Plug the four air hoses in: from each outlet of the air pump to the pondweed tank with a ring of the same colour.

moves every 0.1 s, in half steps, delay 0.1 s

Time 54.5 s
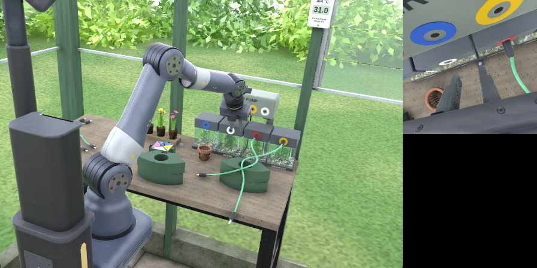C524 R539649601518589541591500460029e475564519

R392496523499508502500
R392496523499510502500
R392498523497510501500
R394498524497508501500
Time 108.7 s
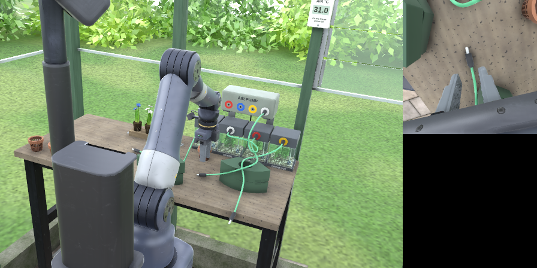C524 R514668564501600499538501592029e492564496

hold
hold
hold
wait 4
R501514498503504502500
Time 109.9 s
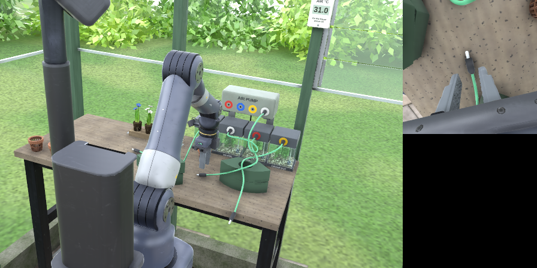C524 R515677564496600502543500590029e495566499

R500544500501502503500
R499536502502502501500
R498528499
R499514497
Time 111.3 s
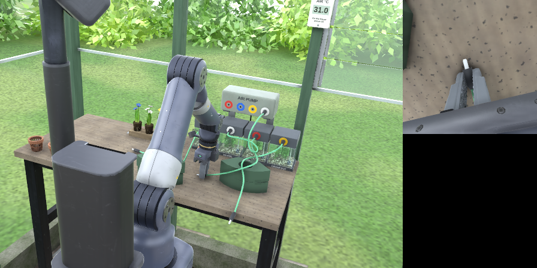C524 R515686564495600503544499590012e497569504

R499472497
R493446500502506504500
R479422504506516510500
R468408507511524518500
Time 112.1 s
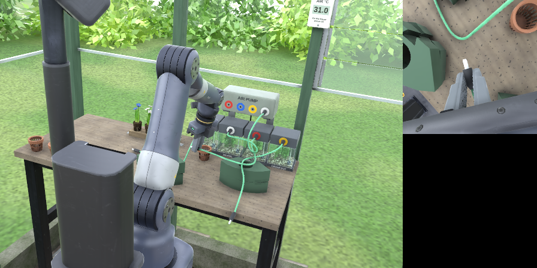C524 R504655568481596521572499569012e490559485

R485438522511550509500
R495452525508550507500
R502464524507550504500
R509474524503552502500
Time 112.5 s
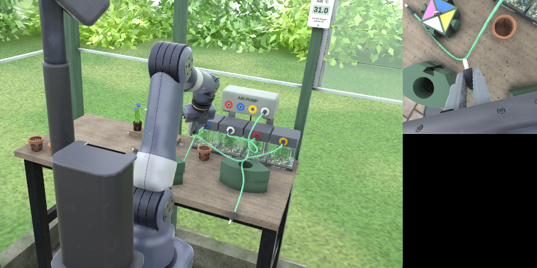C524 R502644573487593533592500538012e487556479

R514480524502552501500
R517482526500552500500
R520484530500552500500
R534480538500546500500
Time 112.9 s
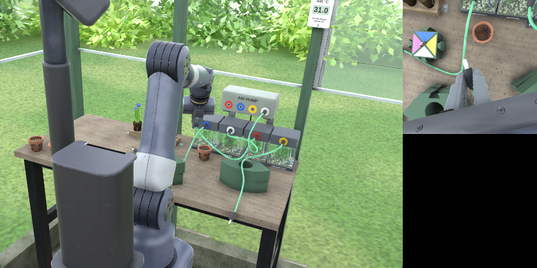C524 R506640580500593536600500500012e486556481

R555470548500532500500
R572460548502524501500
R577452542502524501500
R574454536500524500500
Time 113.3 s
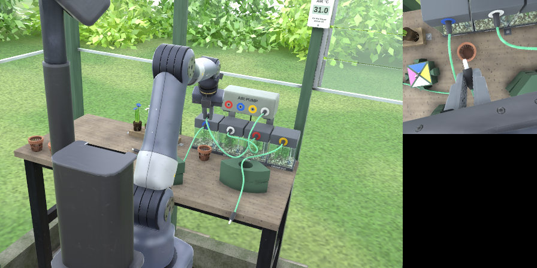C524 R519632590508593536598500478012e490560489

R566470538500522500500
R549492535500516500500
R527510529
R512512519
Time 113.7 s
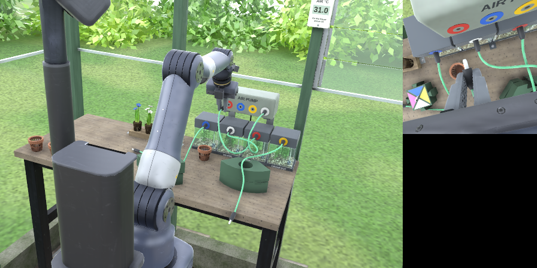C524 R530630598511593534594500467012e495565498

hold
R501500498
hold
hold
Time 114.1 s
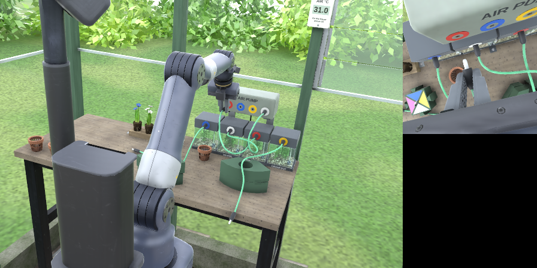C524 R531631599512593534594500467012e495566499

hold
R502498508
R506496517
R508498523500502500500
R509496524
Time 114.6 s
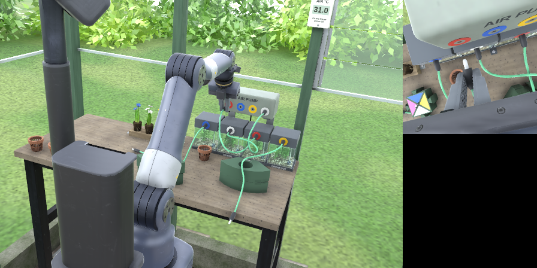C524 R532630602512593534594500467012e497568502

R507498520
R505498515
R505498512
R506498510
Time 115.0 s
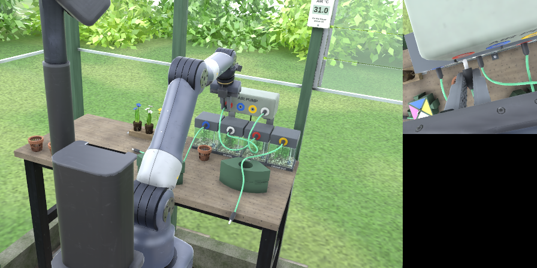C524 R533630606512593534594500466012e498571506

R506498510
R503498506
R502498504
hold
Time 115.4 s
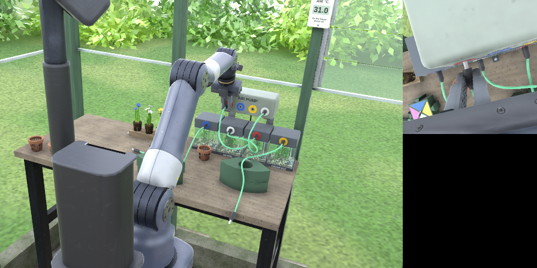C524 R534630608512594533594500466012e499573508

hold
R504498509504500498500
R508498518
R509496524
R510496527505500499500
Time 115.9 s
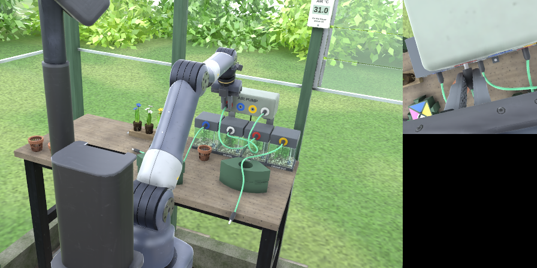C524 R534630609512594533594500467012e499575510

R512496532
R514496536511500497500
R513498533
hold
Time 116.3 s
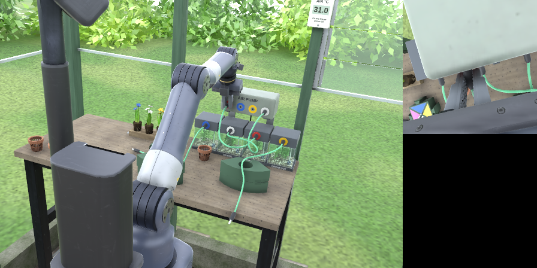C524 R534630610512594533594500467012e500577512

R511496529509500496500
hold
hold
R509496521508500498500
R505496512
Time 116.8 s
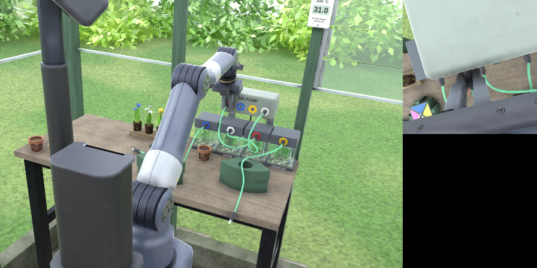C524 R534630610512594533594500467012e500577512

R502496504505500499500
R499496497
R500496496503500499500
hold
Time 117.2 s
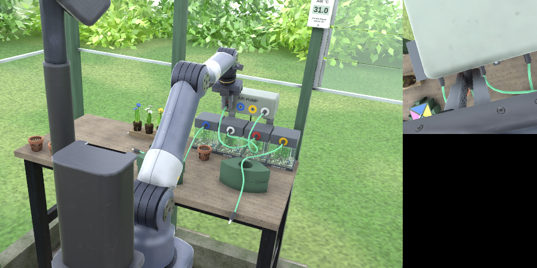C524 R534630610512593534594500467012e499575510

hold
R500496496500500500517
hold
hold
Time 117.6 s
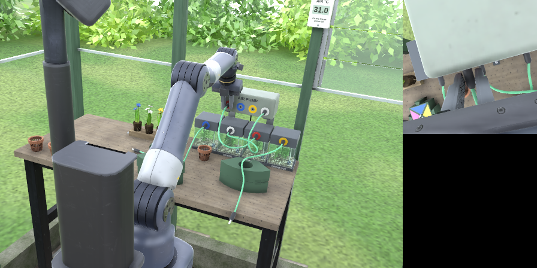C524 R534630610512593534594500467028e499574510

R499500497
R497490494
R494472487
R476460477500494500500
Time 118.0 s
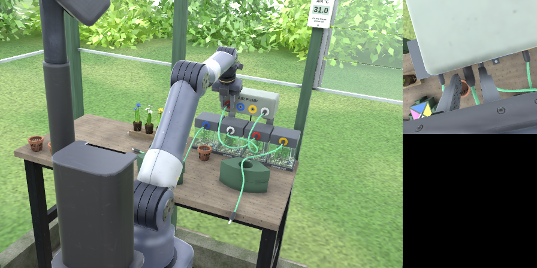C524 R534628609512593534594500467029e499573509

R448454466500484500500
R428476468497472501500
R424514484497460501500
R420546498497454501500
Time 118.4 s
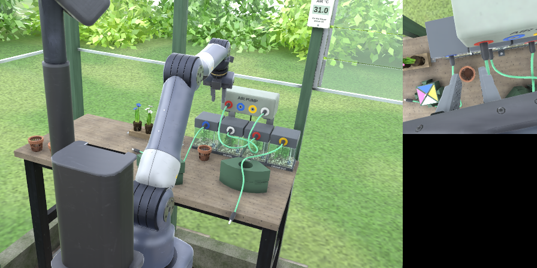C524 R520624604505594535599500486029e493567502

R416556502498454499500
R411560502498456499500
R411556502497460501500
R413552499497462501500
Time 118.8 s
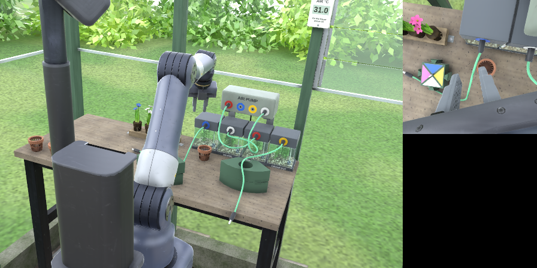C524 R501637604494594533598500519029e489567503

R411552498500462500500
R411554498500464500500
R412552496498464499500
R414552497498462499500
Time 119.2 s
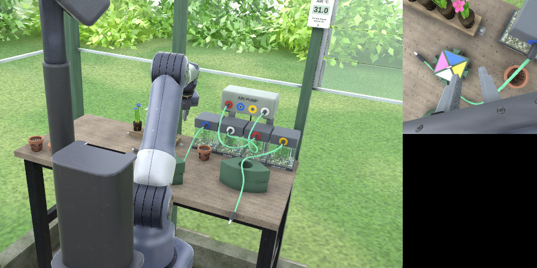C524 R482649604486595529589499545029e484569506

R412550496498462499500
R412552496498464499500
R412550496500464500500
R415552495499464502500
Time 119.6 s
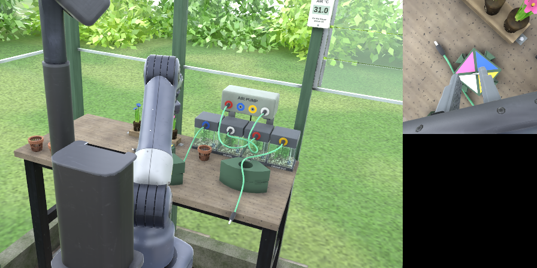C524 R463660603479595523573499568029e477572511

R419548497498464499500
R430540497498470499500
R451528497500480500500
R472516496502488501500
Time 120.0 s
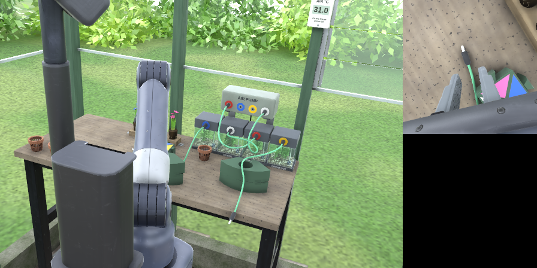C524 R448669603476596517557500582029e472578516

hold
R499498497
R503496499500500500500
hold
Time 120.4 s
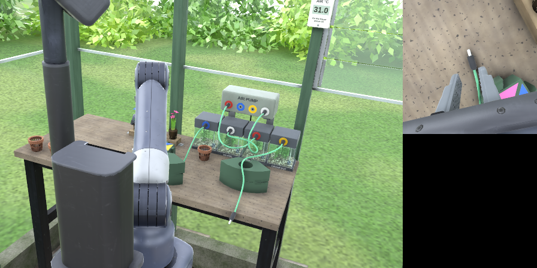C524 R447670603475595517555500584029e471578517

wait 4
R502498497
hold
hold
hold
R499512502
R497528505
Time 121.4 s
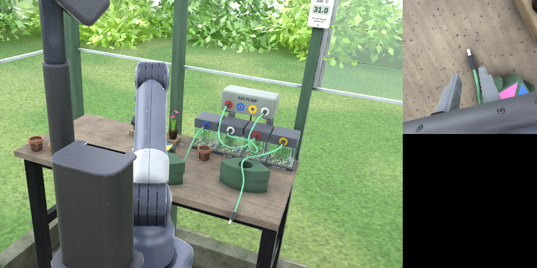C524 R447670603475595517555500584029e471578517

R493542508
R493546508499498502500
R493546508
R494538506
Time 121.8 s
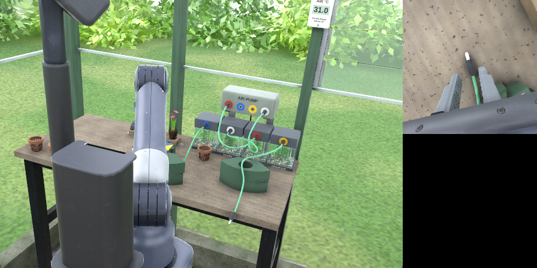C524 R445680605474595516554501584029e470584522

R493528505
R495522501
R496512500
hold
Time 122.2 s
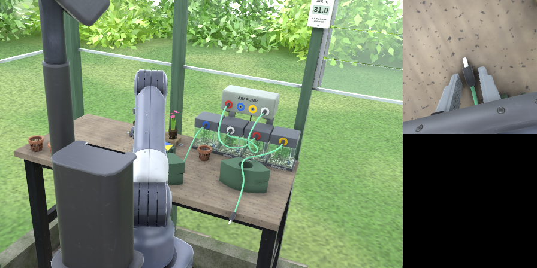C524 R444686606474595516554501584029e469587524

R501498498
hold
R501498498500500500471
hold
hold
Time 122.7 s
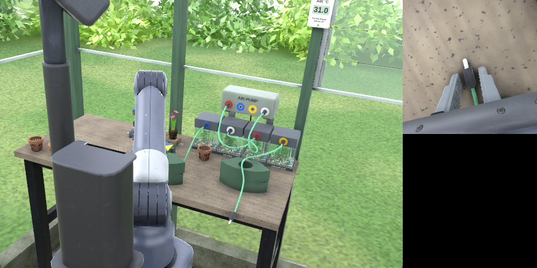C524 R444686606474595516554501584023e469587524

hold
R502498497
hold
R501496498
R501480498
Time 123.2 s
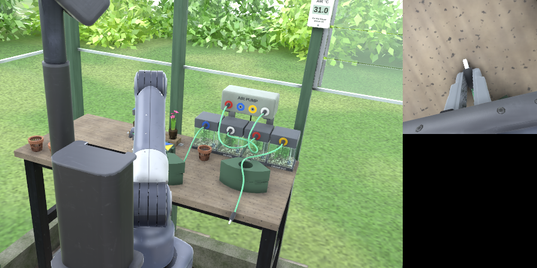C524 R444686606474595516554501584013e469587524

R497462494502504501500
R482444478503514502500
R471434462504528505500
R477426459504540505500
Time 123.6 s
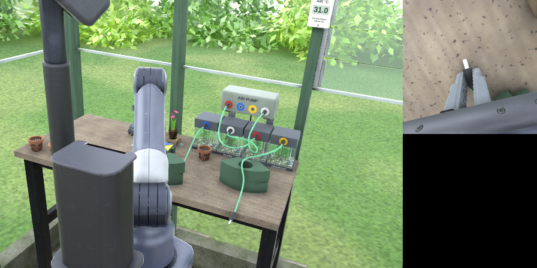C524 R441678603475595519560500580012e468579517

R497420466504548505500
R530420485502546504500
R557416501501542503500
R575420511502540501500
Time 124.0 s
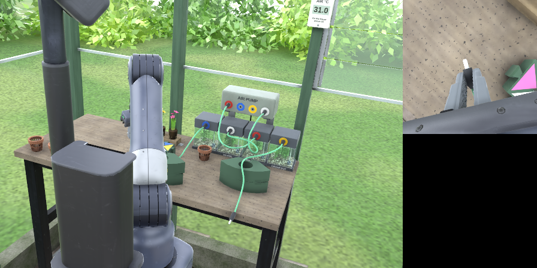C524 R443661598480594529583500556012e470568505

R579424515502536501500
R580426518500534500500
R581426516500534500500
R581428512500534500500
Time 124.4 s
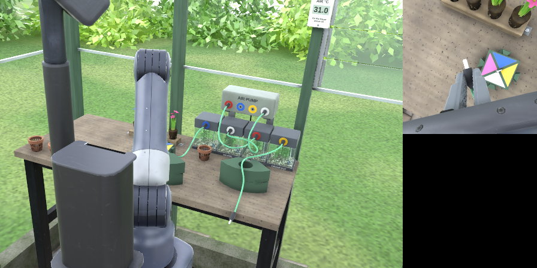C524 R460644602488593534595500531012e475565501

R586428508500534500500
R589432498500534500500
R589440486500534500500
R593450475501532498500
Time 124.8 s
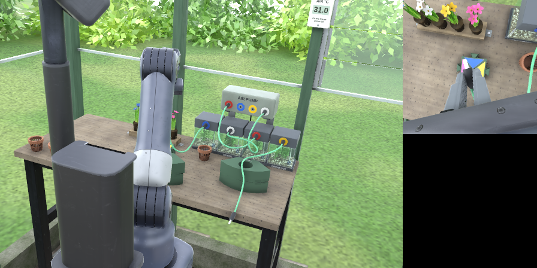C524 R478630603497593536600501506012e480563497

R595460467501530498500
R596474465498524499500
R599484469498520499500
R598492473500518500500
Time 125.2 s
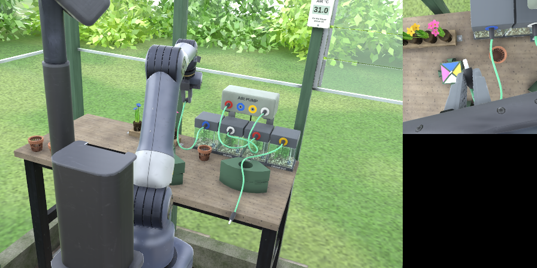C524 R499623597505593535599500485012e485561492

R596498477500516500500
R598502478500514500500
R597506480500512500500
R596508481501510498500
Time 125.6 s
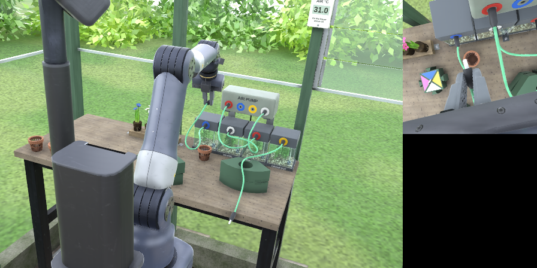C524 R520623592508593535597501474012e491561491

R592510484499510497500
R579514495498508499500
R563522506500506500500
R539524513
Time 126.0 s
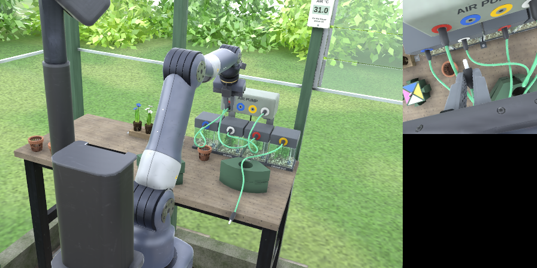C524 R538626591511593534595500468012e498564494

R519520515501502498500
R507512511
hold
hold
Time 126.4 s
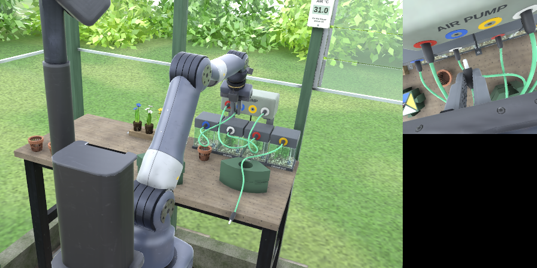C524 R542630594512593534594500467012e500566497

hold
hold
hold
R498498496
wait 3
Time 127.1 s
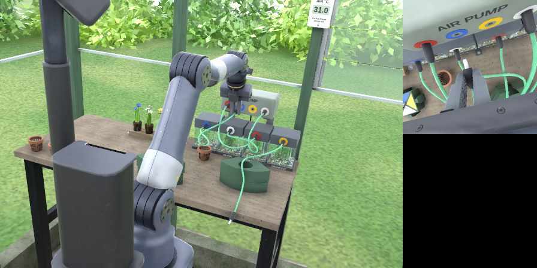C524 R542629594512593534594500467012e499566497

R504498509
R507498520
R508500526
R510498527
R508498523
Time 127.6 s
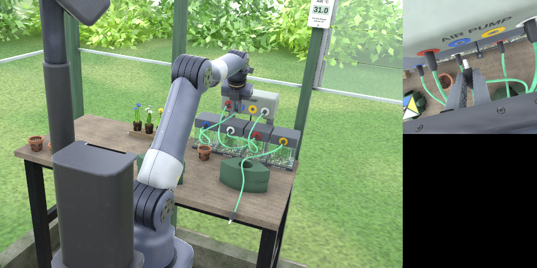C524 R543630598512593534594500467012e501569502

R506498517
R504498514
R505498512
R505498512
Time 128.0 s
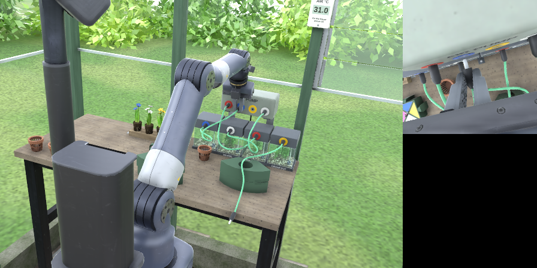C524 R545630602512593534594500467012e503572505

R504498509
hold
hold
R502498501
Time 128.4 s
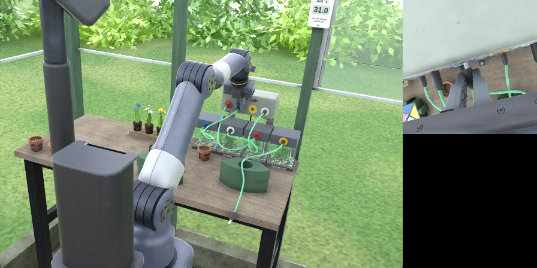C524 R545630604512593533594500467012e503574507

hold
R501498503
R504498509
R506498517503500499500
R508498523505500499500
R509498524
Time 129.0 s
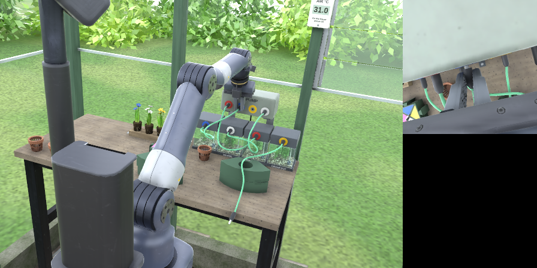C524 R546630605512594533594500466013e504575509

R511498529
R511498529506500497500
R511498529
hold
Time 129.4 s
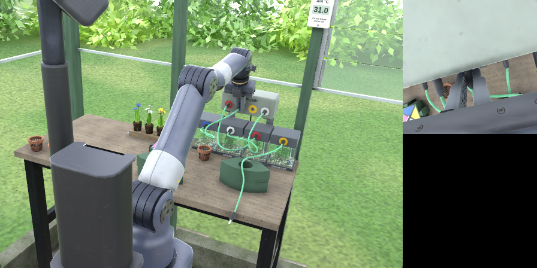C524 R546630606511594532594500467013e505578511

hold
R507498520
R505500512508500498500
R502498504505500499500
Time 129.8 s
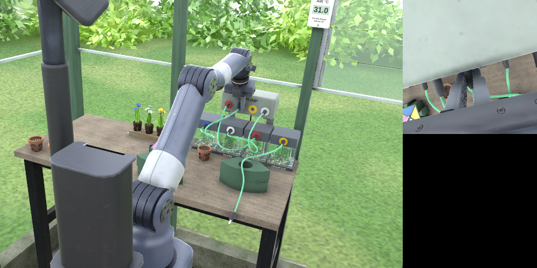C524 R546630606512594533594500467012e505577510

R499498497503500499500
R499498497
R499498497
hold
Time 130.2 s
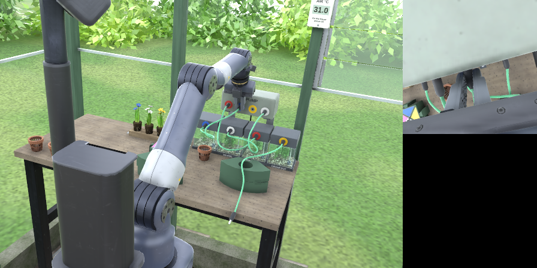C524 R546630606512593534594500467012e504575509

hold
hold
R499498497500500500517
hold
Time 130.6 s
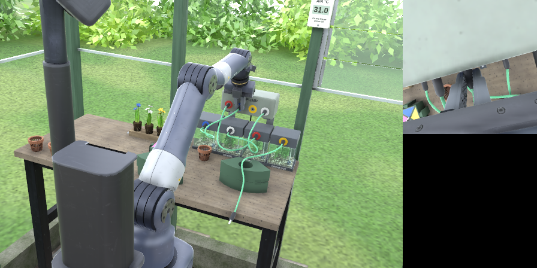C524 R546630606512593534594500466016e504575509

hold
hold
R500496496
R497482489
